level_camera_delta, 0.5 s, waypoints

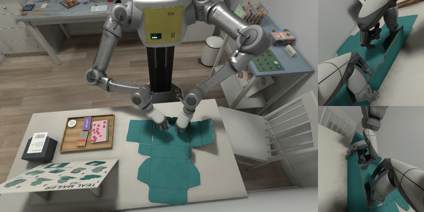R 8 827 356, 13 98 -18, 76 -21 -61, 21, tips 16 25 121, 17 78 124, 7 47 80, -11 43 71. L 121 853 372, 10 98 16, 49 -19 85, 34, tips 12 -9 133, 17 -72 133, 7 -47 72, -11 -45 64. Base. Camera 873, -1 86 52, 100 1 0

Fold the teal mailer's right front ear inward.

R516502516500500500498t500501501i500501500m500500500r500500500 L502514501504501498512t500498500i499474503m500500505r500501504 B500500500
